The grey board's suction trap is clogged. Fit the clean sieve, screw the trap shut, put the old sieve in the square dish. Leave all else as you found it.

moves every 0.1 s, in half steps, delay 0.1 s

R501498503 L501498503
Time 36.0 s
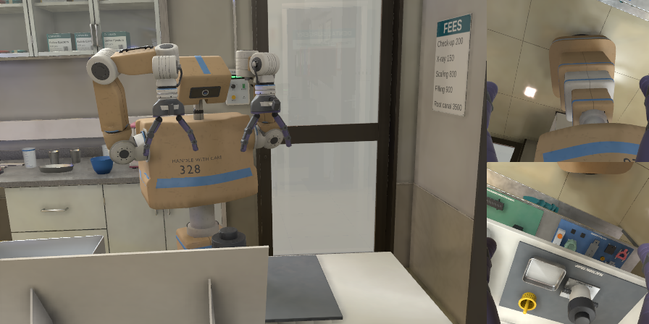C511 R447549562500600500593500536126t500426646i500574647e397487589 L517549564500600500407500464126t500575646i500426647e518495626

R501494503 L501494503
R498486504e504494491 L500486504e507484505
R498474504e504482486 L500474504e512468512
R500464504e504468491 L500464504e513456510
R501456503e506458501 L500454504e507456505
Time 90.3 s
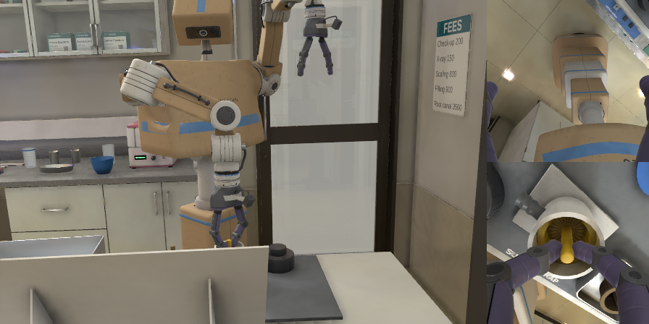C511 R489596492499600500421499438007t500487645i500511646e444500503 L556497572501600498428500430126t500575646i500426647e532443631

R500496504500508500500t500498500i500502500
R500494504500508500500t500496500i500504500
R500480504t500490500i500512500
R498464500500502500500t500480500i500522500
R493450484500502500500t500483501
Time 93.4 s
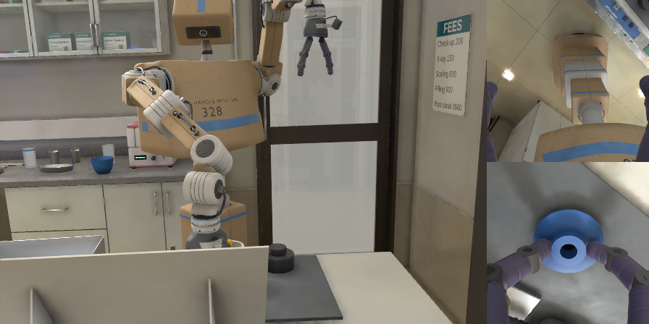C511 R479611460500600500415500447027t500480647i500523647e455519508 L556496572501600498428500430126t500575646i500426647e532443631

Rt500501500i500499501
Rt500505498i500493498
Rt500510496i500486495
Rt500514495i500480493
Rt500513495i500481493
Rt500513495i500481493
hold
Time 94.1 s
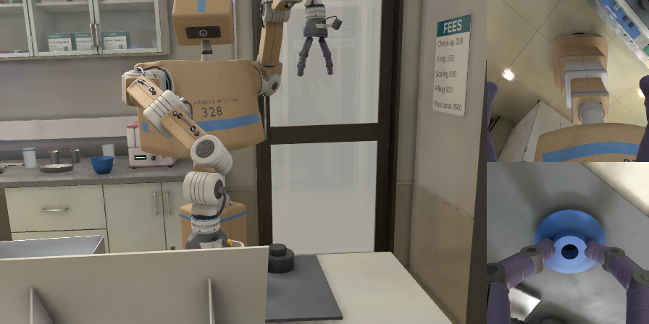C511 R479611460500600500415500447024t500481646i500522646e455518508 L556497572501600498428500430126t500575646i500426647e532443631

R496494508
R495494510
hold
hold
hold
R498476506
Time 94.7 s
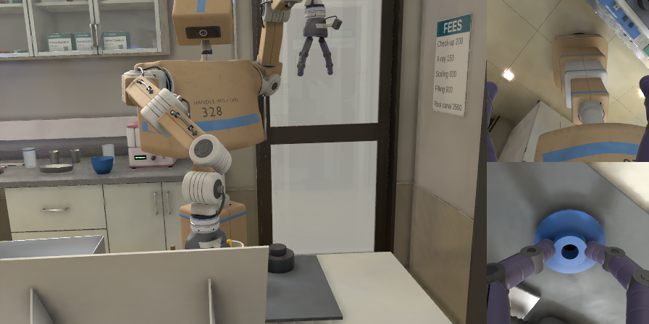C511 R479611461500600500415500447024t500481646i500522646e454518507 L556497572501600498428500430126t500575646i500426647e532443631

R498456506
R499434510
R501418518
R506404530
R512400545
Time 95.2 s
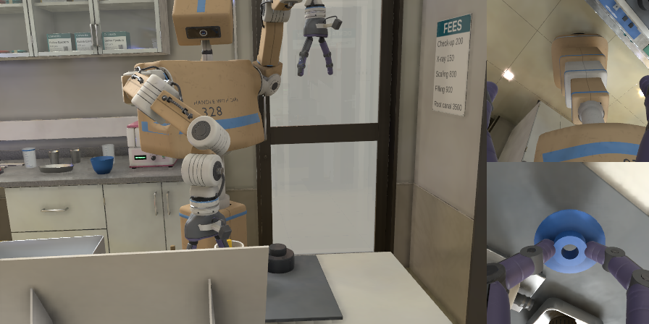C511 R479597462500600499415500447024t500481646i500522646e446503503 L556497572501600498428500430126t500575646i500426647e532443631

R520418569
R525444587
R527470591
R527486589
R522498577
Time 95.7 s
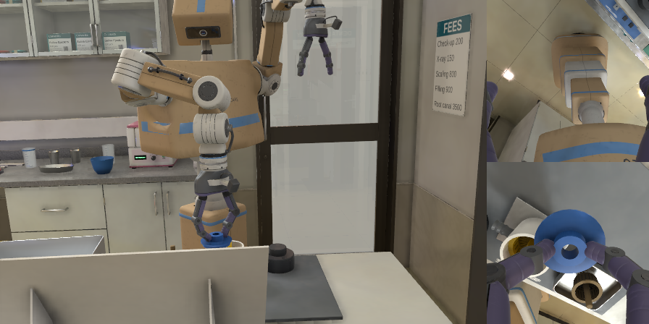C511 R485582482500600499415499447024t500481646i500522646e439493502 L556497572501600498428500430126t500575646i500426647e532443631

R519500565
R515504551
R512504539
R505502524
hold
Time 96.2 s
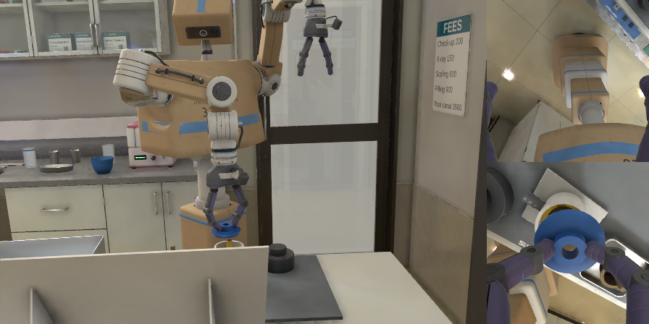C511 R489584493500600499415500447024t500481646i500522646e440494502 L556497572501600498428500430126t500575646i500426647e532443631

R500498504502500500500
hold
hold
hold
hold
R500496502
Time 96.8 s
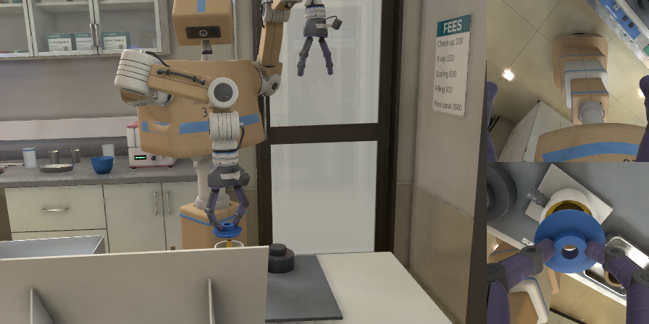C511 R489584493500600500415500447024t500481646i500522646e440494502 L556497572501600498428500430126t500575646i500426647e532443631

R500498500
hold
hold
hold
R502504502
R504512502
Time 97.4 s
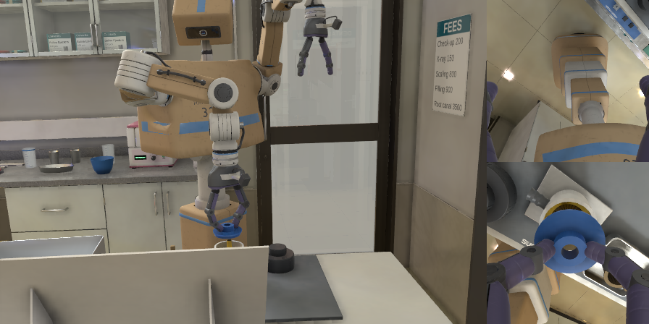C511 R489584493500600500415500447024t500481646i500522646e441494502 L556497572501600498428500430126t500575646i500426647e532443631

R504520502
R502526502
R498526504
R498522504
R500518504
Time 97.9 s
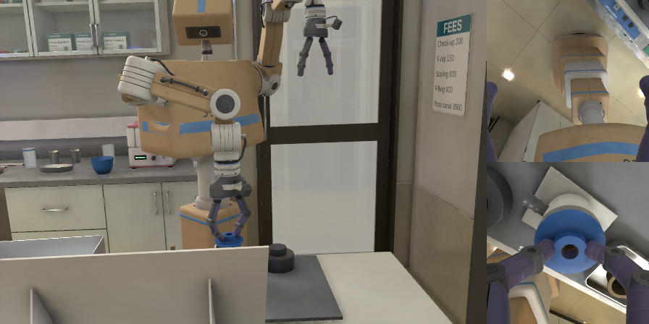C511 R490591493500600501415500447024t500481646i500522646e442498502 L556497572501600498428500430126t500575646i500426647e532443631

R500512504
R500504504
hold
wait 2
R500496502498502500500t500506498i500490497
R500496502498506500500t500501500i500499500
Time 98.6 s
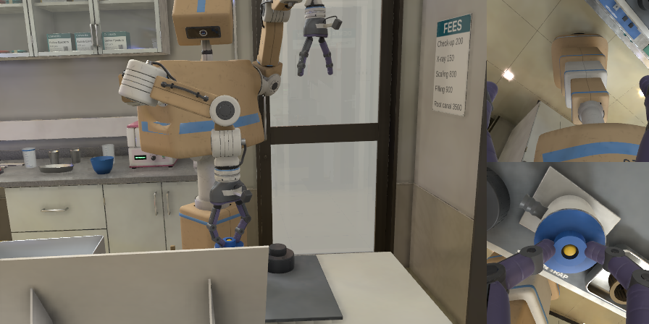C511 R490593493500600500415500448024t500481646i500522646e442500502 L556497572501600498428500430126t500575646i500426647e532443631

R500496504500508500500t500498500i500502500
R498494504500506500500t500496500i500504500
R498478504t500488500i500510500
R504462506t500479500i500519500
R527456513500498500500t500483500i500514500
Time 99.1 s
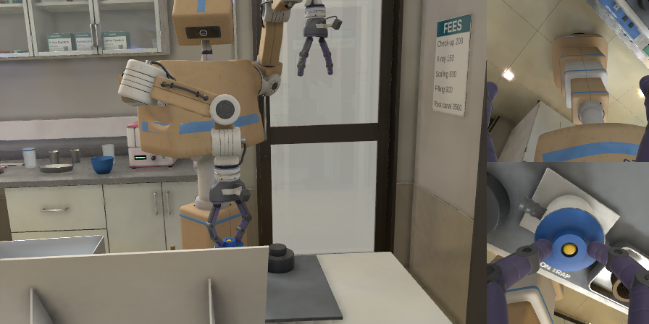C511 R490591493500600500413500451041t500472646i500529647e442498502 L556497572501600498428500430126t500575646i500426647e532443631

R555458523
R582472534500498500500
R596488539500498500500
R592506539
R580518534500496500500
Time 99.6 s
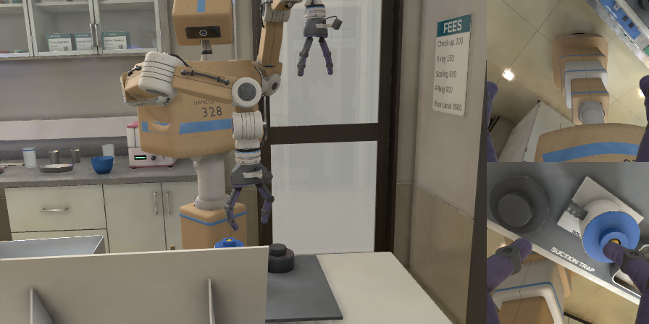C511 R508585499500600500414500449066t500458646i500541647e460496510 L556497572501600498428500430126t500575646i500426647e532443631

R558532527
R539540518
R519540509498498498500
R506532506
R502516504498498498500
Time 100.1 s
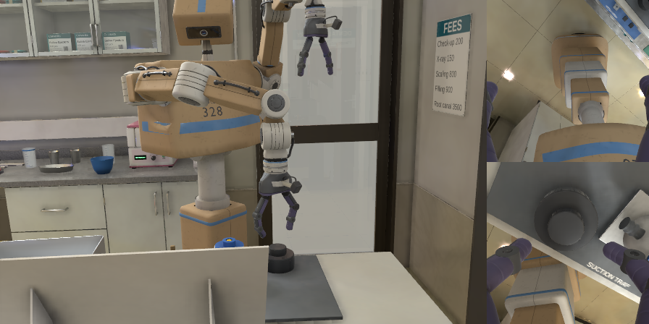C511 R519595504500600501415500447066t500458646i500541646e471503517 L556497572501600498428500430126t500575646i500426647e532443631

hold
hold
hold
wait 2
R496498502
hold
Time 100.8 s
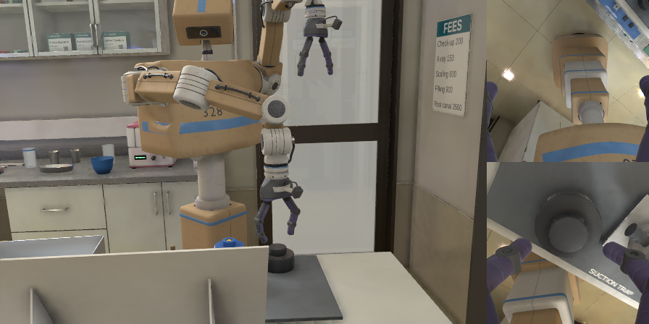C511 R520596504500600500415500447066t500458646i500541646e471504517 L556497572501600498428500430126t500575646i500426647e532443631

hold
hold
R498508504t500505500i500495500
R498520504
R498530504t500505500i500495500
R498532502t500505500i500495500
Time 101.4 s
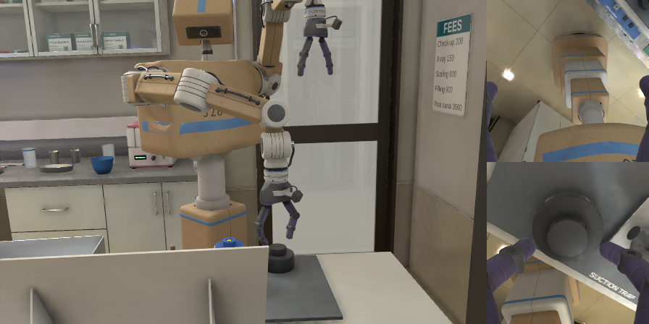C511 R519600504500600500415500447057t500463646i500536647e472507517 L556497572501600498428500430126t500575646i500426647e532443631

R498526502t500505500i500495500
R498516504t500505500i500495500
R498506504t500505500i500495500
Rt500505500i500495500
Rt500505500i500495500
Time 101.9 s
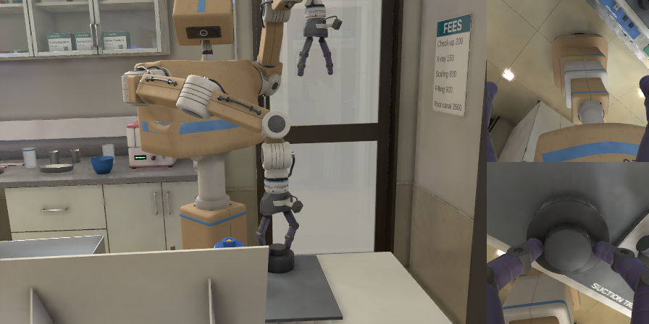C511 R520604504500600500415500447042t500471646i500529647e472510518 L556497572501600498428500430126t500575646i500426647e532443631

Rt500505500i500495500
Rt500505499i500494499
Rt500513496i500480494
Rt500522491i500468487
Rt500524491i500465485
R498494502500498500500t500524491i500464485
R498480502500486500500
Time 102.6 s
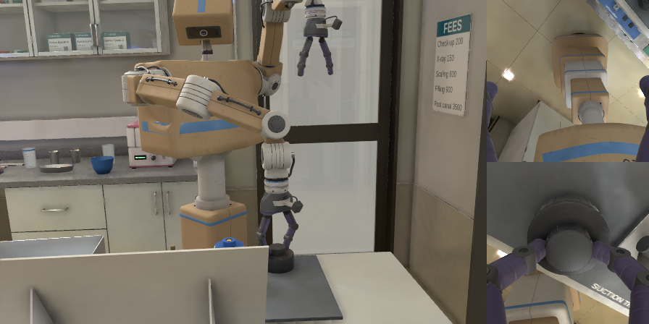C511 R520604504500600500415500447036t500474646i500527646e472510518 L556497572501600498428500430126t500575646i500426647e532443631

R496460504500474500500
R494438502500468500500
R490420501500466500500
R478408497500466500500
R462404492500466500500
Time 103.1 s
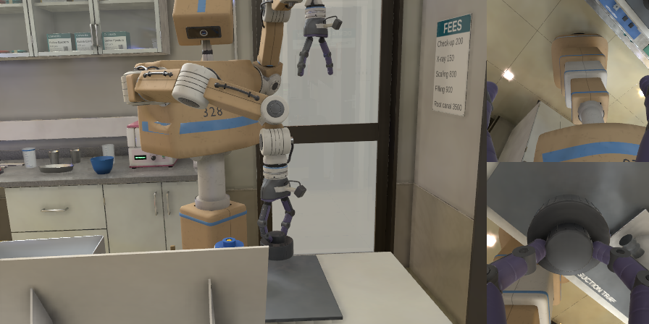C511 R518591503501600500430500428036t500474646i500527646e468497515 L556497572501600498428500430126t500575646i500426647e532443631

R439422483500466502500
R423444478502468502500
R417470474502468502500
R419488474500466502500
R431498480500466500500
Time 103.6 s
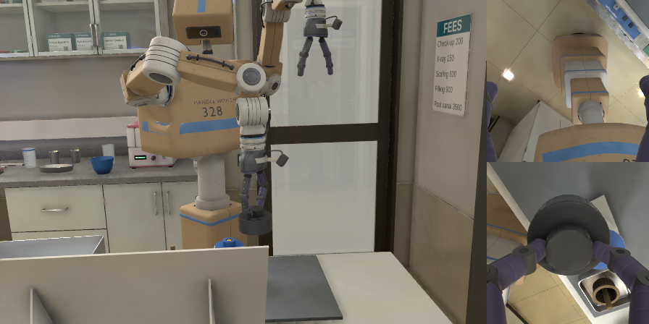C511 R501576497500600500455500411036t500474646i500527646e450486507 L556497572501600498428500430126t500575646i500426647e532443631

R441500485502466500500
R455502490500468502500e470492494
R470504494500470502500e484496497
R484502497500480502500e494500498
hold
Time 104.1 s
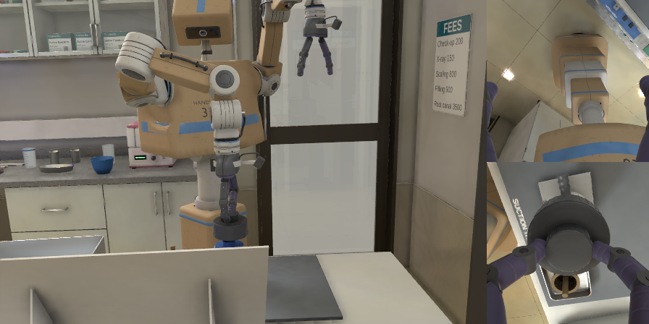C511 R489578493500600500482500402036t500474646i500527646e441485504 L556496572501600498428500430126t500575646i500426647e532443631

hold
hold
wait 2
R502496504
hold
hold
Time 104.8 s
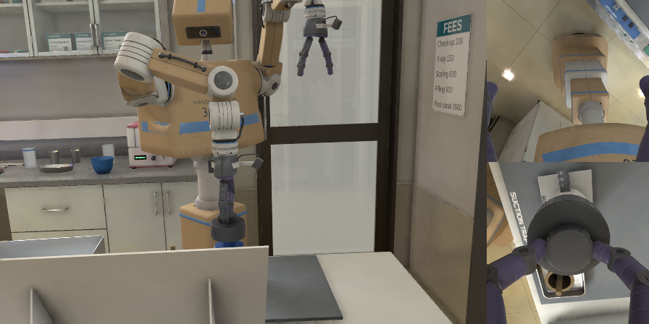C511 R489578493499600500484500401036t500474646i500527646e441485504 L556497572501600498428500430126t500575646i500426647e532443631

hold
R498506504
R498518504
R500526504
R500528502
R498524502
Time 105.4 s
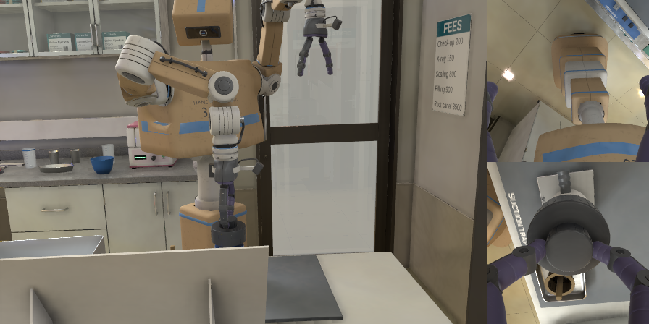C511 R489583493499600500484500401036t500474646i500527646e442488504 L556497572501600498428500430126t500575646i500426647e532443631

R498518504
hold
R500500504500500498500
hold
hold
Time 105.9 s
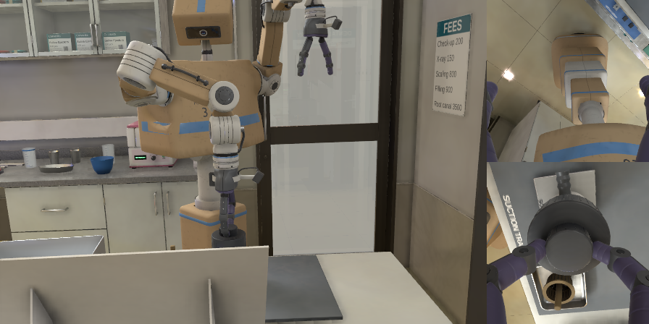C511 R489586493500600500484500401036t500474646i500527646e442490503 L556497572501600498428500430126t500575646i500426647e532443631

R500498504500524500500
R500498504500550500500
R500500504500578500500
R500500504500598500500
R498500504500608500500
